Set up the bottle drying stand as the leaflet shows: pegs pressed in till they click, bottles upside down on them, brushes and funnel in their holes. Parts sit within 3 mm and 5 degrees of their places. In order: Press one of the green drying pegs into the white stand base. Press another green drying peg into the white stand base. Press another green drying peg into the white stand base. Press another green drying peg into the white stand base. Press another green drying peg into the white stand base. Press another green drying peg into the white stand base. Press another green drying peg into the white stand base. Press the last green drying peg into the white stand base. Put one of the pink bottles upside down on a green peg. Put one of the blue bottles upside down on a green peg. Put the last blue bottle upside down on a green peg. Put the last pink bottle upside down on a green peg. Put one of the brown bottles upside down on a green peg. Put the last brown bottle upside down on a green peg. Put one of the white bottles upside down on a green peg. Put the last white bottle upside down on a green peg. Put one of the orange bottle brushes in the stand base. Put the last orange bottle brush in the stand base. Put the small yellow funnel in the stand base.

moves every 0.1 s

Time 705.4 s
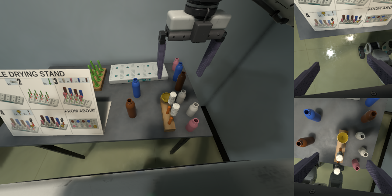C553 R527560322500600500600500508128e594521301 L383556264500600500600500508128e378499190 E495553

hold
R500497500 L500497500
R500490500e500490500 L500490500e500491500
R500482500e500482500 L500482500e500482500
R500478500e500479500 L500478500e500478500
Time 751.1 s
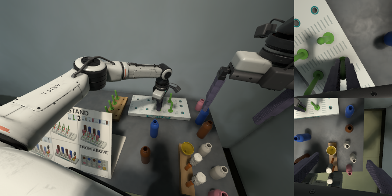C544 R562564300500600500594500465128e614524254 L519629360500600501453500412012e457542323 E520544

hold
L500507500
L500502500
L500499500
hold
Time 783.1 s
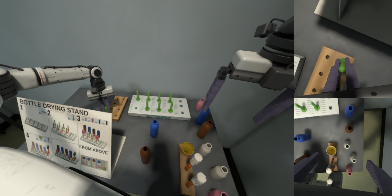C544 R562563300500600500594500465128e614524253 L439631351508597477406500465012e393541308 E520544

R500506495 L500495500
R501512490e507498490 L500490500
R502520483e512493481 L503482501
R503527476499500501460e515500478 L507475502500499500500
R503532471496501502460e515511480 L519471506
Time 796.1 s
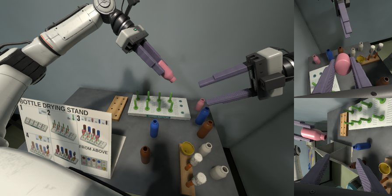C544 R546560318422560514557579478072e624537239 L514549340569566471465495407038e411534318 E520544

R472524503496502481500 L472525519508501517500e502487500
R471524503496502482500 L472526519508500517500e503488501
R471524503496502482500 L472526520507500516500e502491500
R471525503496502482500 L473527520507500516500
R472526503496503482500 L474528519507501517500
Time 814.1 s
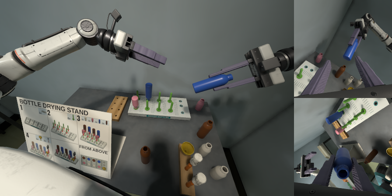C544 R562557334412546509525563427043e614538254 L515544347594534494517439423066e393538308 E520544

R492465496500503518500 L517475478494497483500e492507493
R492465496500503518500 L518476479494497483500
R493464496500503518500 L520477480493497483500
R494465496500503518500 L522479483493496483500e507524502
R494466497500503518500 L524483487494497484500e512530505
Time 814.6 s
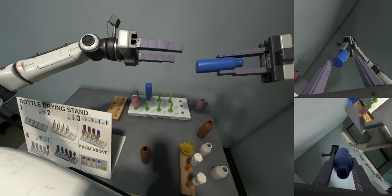C544 R558539333403518515501567426043e618543249 L524532336600506498503428431066e392545306 E520544

R495468497500503517500 L523487492495497486500e518529507
R497477498500502513500 L518492497497498492500
R498487498500501508500 L512496499499500497500
R499494499500501504500 L506499500
hold
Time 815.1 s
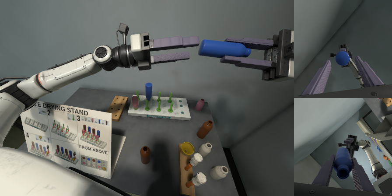C544 R556527331402495519482565426043e619548245 L534527333599489501492424435066e398553309 E520544

hold
L500500500
L501500500
L507499500
L515498499
L525497500
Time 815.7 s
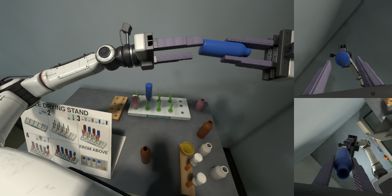C544 R556526331402494519482565426043e619548245 L538526333599489501492424435066e401552311 E520544

L531497500
L525497500
L514498500
hold
L501500500
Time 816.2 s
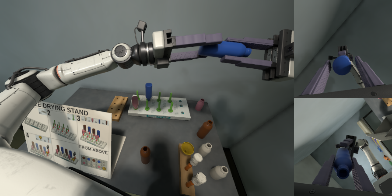C544 R556526331402494519482565426043e619548245 L548525333599489501492424435066e410549316 E520544

hold
L500500500500500499460
L499500500500500499460
L500500500500500500460
L500500500500500500460
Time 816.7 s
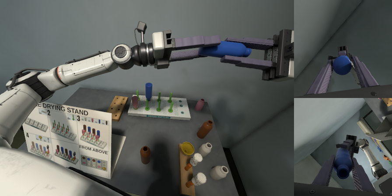C544 R556526331402494519482565426043e619548245 L548525333599489501492424435043e410550316 E520544

L500499499500500500460
L500499499500500500490
R500501501500500500523 L500499500500500500490
R500501501 L500500500500500500490
hold
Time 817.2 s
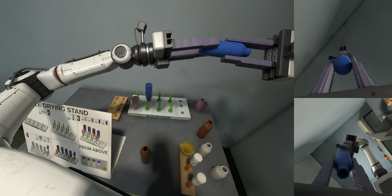C544 R556526331402494519482565426043e619548246 L548525333599489501492424435043e410549316 E520544

hold
hold
L500500500
R501500499 L499500500
R507500498 L494499501
R515501497 L489499503
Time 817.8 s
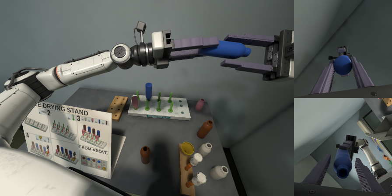C544 R557527331402494519482565426066e619548245 L547525333599489501492424435043e409549316 E520544

R525502496498501500500 L482501506501500504500
R533505495496503499500 L478505510502500509500
R535512498493507498500 L481510515503501514500
R533521502489510496503 L487515521503500517500
R529530505487511495500 L492518525503500518500
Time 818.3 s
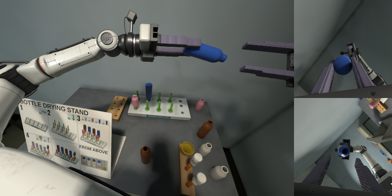C544 R572531330404498527477559422066e624547238 L538528339600505500504426433043e403542314 E520544

R525534507487511496500 L495520527504500519500
R522536509487512496500e507499483 L498522527504499519500e515475507
R521538510486512495500e506497486 L500523526503499519500e518475508
R518540510487511495500e504499490 L502522525503499519500
R515541512487511496500 L503523525504499519500
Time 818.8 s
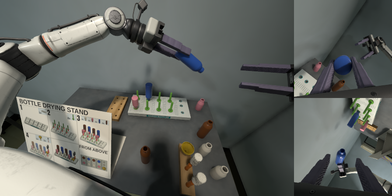C544 R586552335413517547462539416069e627547230 L537541355590543502531438428043e412529318 E520544

R514542513487512495500 L504524525504499519500
R513542514487512495500 L505524524504499519500
R511542514486512495500 L505524522504500519500
R510543514486512496500 L505525522504500519500
R509543515487512496500 L505526521504499518500
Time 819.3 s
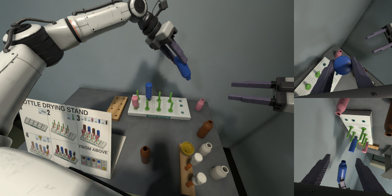C544 R593576342428538558446521419069e627548230 L539554368569572506550458424043e432521322 E520544

R508543516487512495500 L505526519504499518500
R506542516487512495500 L504526518504499519500
R505542516487512495500e494496515 L502527516504499519500e547492494
R505542517487512495500 L501529514504500519500
R503541518487512495500 L500528512504500518500
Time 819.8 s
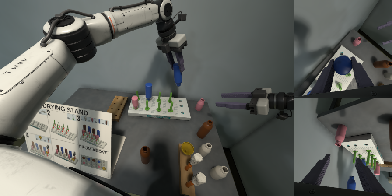C544 R596600351445558560430506429069e624548238 L541569377540591512561483423043e458518320 E520544

R498540519487511495500 L499529508504500517500
R495536519488510496500 L498528504504500514500
R494525514493507497500 L499521502502500508500
R495512508 L499513501501500503500
R498505503 L500506499
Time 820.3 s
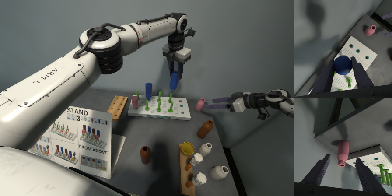C544 R594616360457570557420500440069e617549249 L540582379520597516563500422043e473523316 E520544

hold
L500500500
hold
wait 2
R501499500
hold
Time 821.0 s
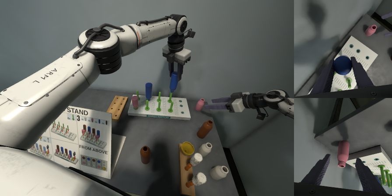C544 R594616360457570557420500440069e616549249 L540582379520597517563500422043e472523316 E520544

hold
hold
R498504503 L500507501
R494509508499500500500 L500516501
R489518515 L501531501
R485525520 L500542500
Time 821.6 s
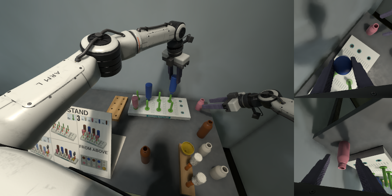C544 R592620364457571556420500440069e612552254 L540590380520597516563500422043e472526317 E520544

R485525520 L500541500
R488520516 L500532500e501512501
R493513510e482508513 L500520500
R497507506 L500509500
hold
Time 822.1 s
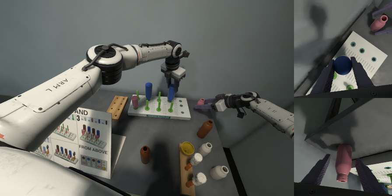C544 R586629371457571556420500440069e600558263 L540604380520596517563500422043e471532318 E520544

hold
hold
R500500500500500500460 L500503500499500501519
R500500500500500500460
R500500501500500500460
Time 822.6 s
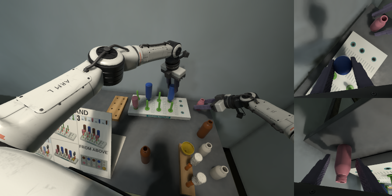C544 R586630371457571556420500440069e600558263 L540604380520597516563500422043e472533318 E520544

L500502499500500500500
R499500500500500500460
R500500500500500500461
R501499500 L500498500
R500495500 L499493499
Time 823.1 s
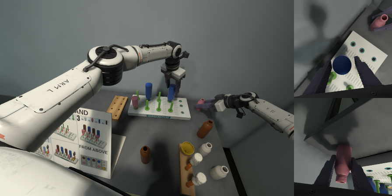C544 R586630371457571556420500440039e600558264 L540605380520597516563500422062e472533318 E520544

R500489500501500501500 L497485497
R498478499503499504500 L495475495498500499500
R495469498506497508500 L493468494496499497500
R492464496508496512500 L495469492492499493500
R488464493510496514500 L497473491487498490500
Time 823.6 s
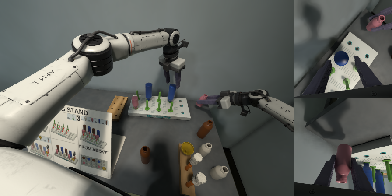C544 R584617370448561560423496437039e607556258 L538591377525596511563492423062e464526320 E520544

R487464490511496514500 L497476491485498488500
R486463488510495514500 L497476491485498488500
R485462487510495515500 L496476490486498488500
R485463486511495515500 L495475489486498488500
R485463485511495514500 L494474489486497488500
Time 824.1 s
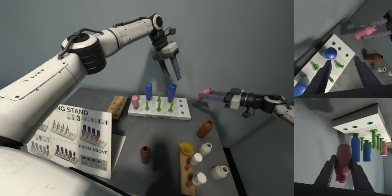C544 R576596364430532564430489429039e614561247 L536577371547587486560457433062e458526322 E520544

R485463485511495514500 L494474488486497488500
R485463484511495514500 L493474486486497488500
R485463484510495514500e502509488 L493474486486497487500
R485462484510495514500e501509490 L492473485487497487500
R484462483511495514500e499512491 L491473484487497487500
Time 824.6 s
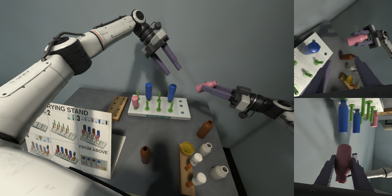C544 R568575355421500561440487421039e616567239 L532563364567568470550429451062e444529324 E520544

R485463483511495514500 L491473482487497487500e465508500
R485462483511495514500 L491473481487497487500
R484462482511496514500 L491473480487497486500
R484463482511496514500e497510496 L492474480487497486500e469523495
R484463482511495514500e491515500 L493473478488497486500e473529493
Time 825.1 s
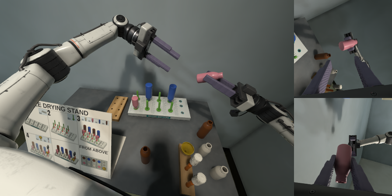C544 R559554345421467551449490414039e615573236 L527548354583540462532409474062e425537323 E520544

R484464482511494513500 L495473477488497485500e474531491
R483465483511495513500 L498473476488497485500e479532490
R481465483511495514500 L502475475489497485500e485535489
R480467483511495514500 L509479477490498485500e495536490
R480471485510496512500 L515484481491498487500e503532492
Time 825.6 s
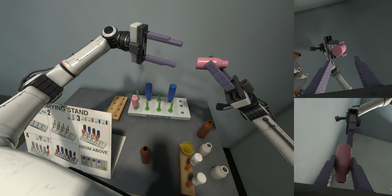C544 R549535335429438533460497408039e606582239 L528534340592507462506400495062e415555317 E520544

R484479490507497508500 L516492487495499492500e506519496
R489488494504498505500 L512498492
R493495498 L507503497499501499500
hold
hold
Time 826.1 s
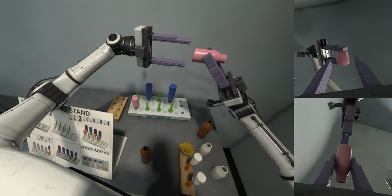C544 R544528332433430526463501407039e602586242 L532531337593499463499400500062e417560317 E520544

hold
hold
hold
R500501503
R500502505
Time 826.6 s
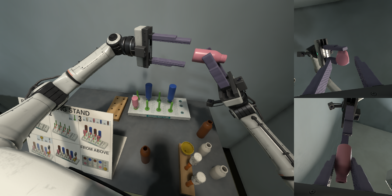C544 R544528332433430526463501407039e601585242 L532531337593499463499400500062e417560317 E520544

hold
hold
L508502499
L515502497
L524503493
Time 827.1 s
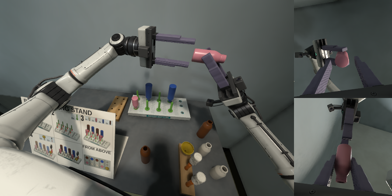C544 R544528333433430526463501407039e601585242 L536531336593499463499400499062e418560318 E520544

L528503490
L523503492
L514503496
L507503499
hold
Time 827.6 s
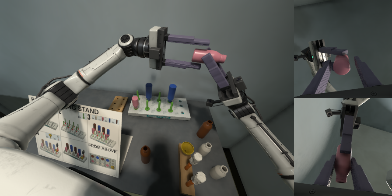C544 R544528333433430526463501407039e601585242 L544531333593499463498400499062e424560319 E520544

hold
L502504501499500501460
L502503501499500501460
L501503502499501500460
hold
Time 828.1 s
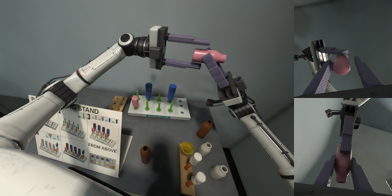C544 R544528333433430526463501407039e601585242 L544531333593500463499400499052e424560319 E520544

hold
L502502501499500500460
R500503503499500500523 L502502501499500500490
L501502501499500500490
L501502501499500499490
hold
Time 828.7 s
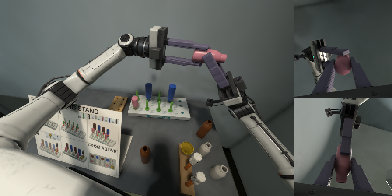C544 R544528333434430526463501407039e601585242 L544531332593500463500400499039e424560319 E520544

hold
hold
R500502503 L500503502
R504506501 L496503504
R510511499500500499500 L490504506499501501500
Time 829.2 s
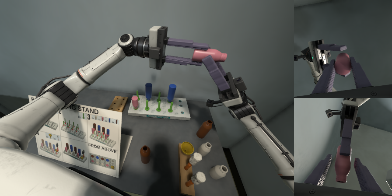C544 R545529332434430526463500407062e601586242 L544531333593499463499400499039e423560319 E520544

R516519497499500498500 L483506510500500504500e488492500
R518525495498499495500 L477508514502500507500
R517526493497498490500 L479511514504500511500
R517524492497498485500 L487515513506500516500
R518524493496498483500 L494519513507500518500
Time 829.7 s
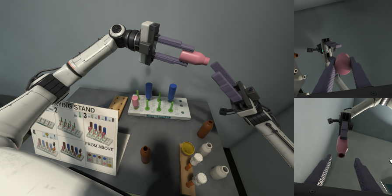C544 R555541328424442528465502406062e609582235 L535535338591517463516402493039e419552319 E520544

R517525494495498483500 L496522514507500517500
R517525495495498482500 L499523514507499517500
R517525495496497482510 L501524513507499517500
R518526495496497483500 L502525512507500517500
R518527495495498483500 L503526511507500517500
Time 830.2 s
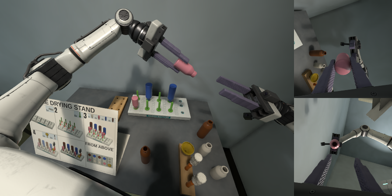C544 R565555325408472528470505405062e618571232 L535548345580550468547413481039e426541323 E520544

R519526495495498482500 L503525511507499517500e518481504
R519526495495498482500 L503525510507499517500e519481504
R518527495495498482500 L503525509507499517500e521483502
R519528495495498482500 L503526509507500517500e524485501
R519528495496497482500 L503526509507500517500
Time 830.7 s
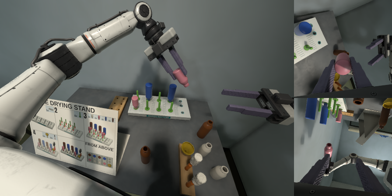C544 R575570322404507525475505403072e622562233 L536562351559577476572436472039e438532324 E520544

R518528496496497482500 L503525509507499517500
R517529496495498482500 L502526508507499517500
R517529496495498483500 L502525508507500517500
R516530496495498483500 L502525507507500517500
R514531497495498482500 L501525507507500517500
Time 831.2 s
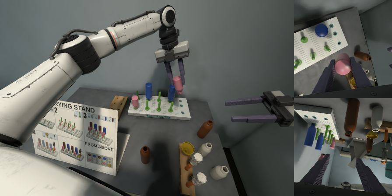C544 R584584320409537519480504402072e622556236 L538575355534593486587463466039e455527322 E520544

R512531497496498482500e502488505 L500525506507499517500
R508531498496498482500e501491505 L500524505507499516500
R502530499495498482500e499495504 L499524504506500515500
R496527500496498484500e499496505 L498522503505500513500
R494518501498499491500 L499518502503500508500
